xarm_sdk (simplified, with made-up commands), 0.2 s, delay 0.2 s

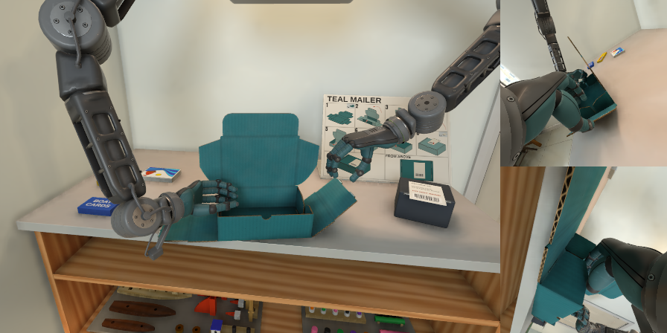R 153 -104 62, -30 94 -13, -95 -31 1, 9, tips 11 35 123, 20 58 124, 4 62 125, -13 63 122. L 73 155 126, 5 -32 -95, -21 93 -32, 46, tips 15 -17 125, 21 -77 125, 4 -77 125, -12 -78 121. Base. Camera 738 14 387, -92 -12 -36, -14 99 2
right.set_servo_cartesian([152.8, -104.4, 62.3, 174.7, 82.4, -77.4])
right.set_gripper_position(81)
right.move_thumb(10.6, 35.5, 122.9)
right.move_index(19.8, 57.7, 123.9)
right.move_middle(4.1, 61.5, 124.8)
right.move_ring(-12.8, 62.5, 122.0)
left.set_servo_cartesian([72.9, 154.8, 125.8, -161.4, -1.3, -167.9])
left.set_gripper_position(404)
left.move_thumb(14.9, -16.5, 124.5)
left.move_index(20.9, -77.1, 125.5)
left.move_middle(4.0, -77.2, 125.2)
left.move_ring(-12.3, -77.5, 121.4)
base.move(0.0, 0.0, 0.0)

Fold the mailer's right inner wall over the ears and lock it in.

right.set_servo_cartesian([150.5, -105.4, 57.4, 173.8, 83.2, -78.3])
right.set_gripper_position(123)
right.move_thumb(15.1, 33.0, 123.8)
right.move_index(20.7, 61.0, 124.8)
right.move_middle(4.2, 60.8, 124.8)
right.move_ring(-12.8, 62.9, 121.9)
left.set_servo_cartesian([58.1, 186.4, 111.8, -155.5, -0.1, -166.6])
left.set_gripper_position(406)
left.move_thumb(14.8, -16.2, 124.5)
left.move_index(20.9, -76.5, 125.6)
left.move_middle(4.0, -77.1, 124.8)
left.move_ring(-12.3, -78.0, 121.3)
base.move(0.0, -0.1, 0.0)
